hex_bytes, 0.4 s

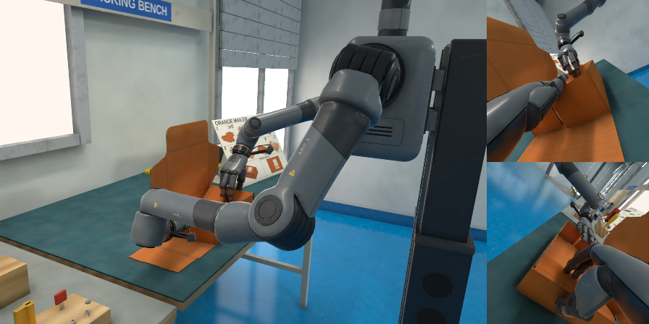R -17 411 1181, -5 99 -11, -47 -12 -88, 46, tips 17 22 124, 27 83 125, 6 86 125, -13 40 67. L -129 468 959, 24 84 49, -8 52 -85, 26, tips 57 -103 74, 33 -140 101, 6 -153 101, -22 -143 98. Base. Camera 1299, 1 24 97, 100 -4 0

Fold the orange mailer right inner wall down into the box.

7F67C484E9A17F47FA90780181D800800800800800800800800800800800800800800800800B648348138078008008008008008008027F47F9800800800
